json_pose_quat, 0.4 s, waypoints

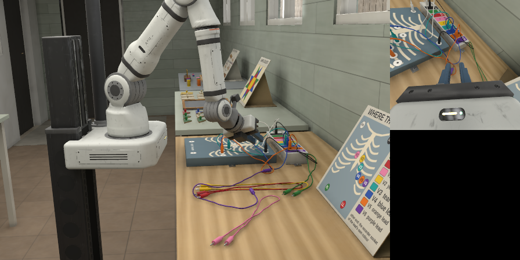R 504 -3 928, 58 58 -57, 81 -46 35, 21. Base. Camera 410 -1461 1312, -8 97 -23, 100 7 -3
{"arm": {"position": [0.504, -0.003, 0.928], "rotation": [0.081, -0.724, -0.512, -0.456], "gripper": 0.021}, "base": [0.000, 0.000, 0.000]}

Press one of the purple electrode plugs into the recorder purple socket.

{"arm": {"position": [0.488, -0.019, 0.862], "rotation": [0.139, -0.850, -0.290, -0.418]}}
